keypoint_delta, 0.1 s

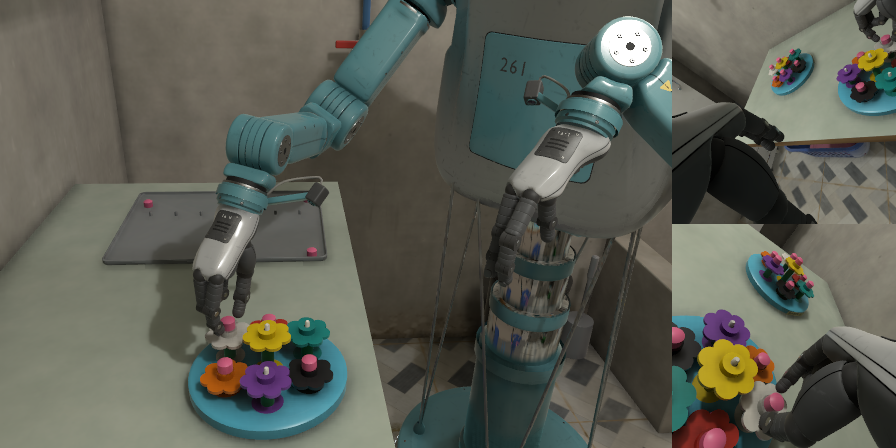R -126 429 593, 0 100 0, -46 0 -89, 13, tips 15 27 124, 15 67 125, 6 43 69. L 214 299 548, 0 100 0, 69 0 72, 96, tips 15 12 123, 21 -106 124, 4 -106 125. Base. Camera 1290, 1 44 90, 100 -2 0

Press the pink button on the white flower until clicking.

R500495500502500504498500496t500499500m500499504 B500500500
